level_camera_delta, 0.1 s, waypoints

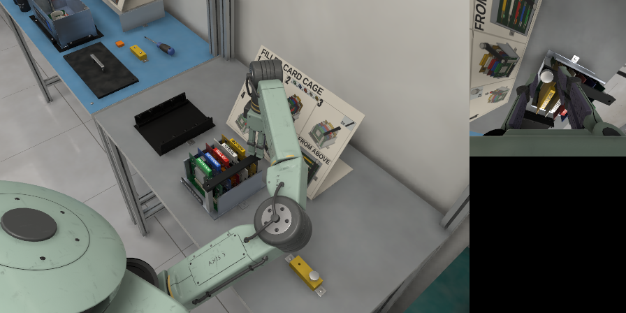R 68 820 744, -1 100 0, -44 -1 -90, 36. Base. Camera 989, 0 76 65, 100 0 0

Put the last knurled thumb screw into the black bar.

R508477474500481500504 B500500500
